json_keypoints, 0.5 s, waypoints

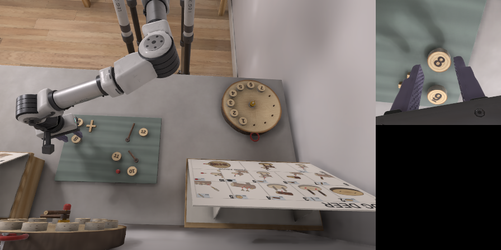R 703 -298 832, -1 0 -100, 29 -96 -1, 41. Base. Camera 970 70 1558, -38 7 -92, 5 100 5
{"arm": {"points": [704.6, -298.5, 952.2, 694.5, -269.1, 832.4, 711.9, -327.2, 832.0]}, "base": [0.0, 0.0, 0.000]}

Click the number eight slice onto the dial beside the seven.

{"arm": {"points": [702.1, -299.1, 924.8, 692.1, -270.5, 804.8, 710.3, -328.3, 804.8]}, "base": [-0.1, 0.0, 0.000]}
